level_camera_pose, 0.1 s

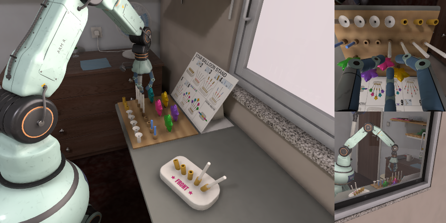R -104 479 918, 1 100 1, 15 -1 99, 25, tips 0 -21 146, 18 10 146, -18 10 146. Base. Camera 652, 2 56 83, 100 -3 0
R474620479501600501515499599025t500500500i500500500m500500500 B500500500

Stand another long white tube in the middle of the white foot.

R474621479500600501516499599025t500499500
